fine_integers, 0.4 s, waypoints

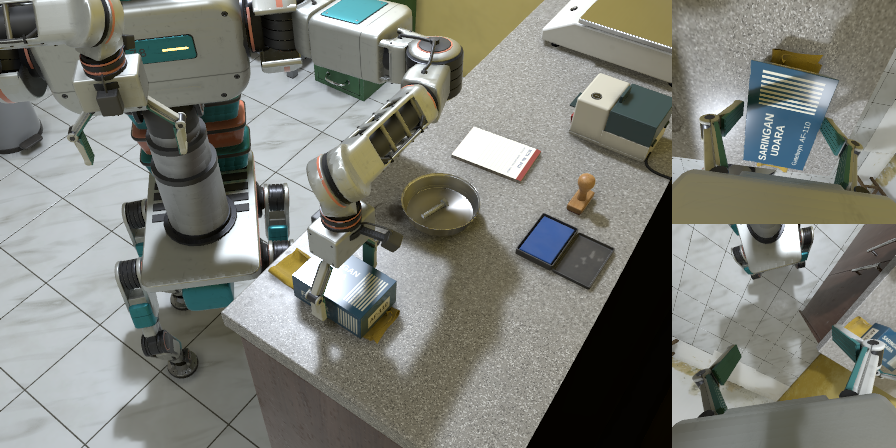R 419 8 224, 0 0 -100, 0 100 0, 144. L 612 329 39, 0 0 -100, 69 -73 0, 126. Camera 1320 269 993, -67 5 -74, 13 99 -5
41898,761,22423,3,-31400,-1,14387,61201,32872,3925,29147,11626,13,12585

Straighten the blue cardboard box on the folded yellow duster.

41880,748,22445,2,-31403,-4,14393,59663,32738,11650,29149,11615,27,12581
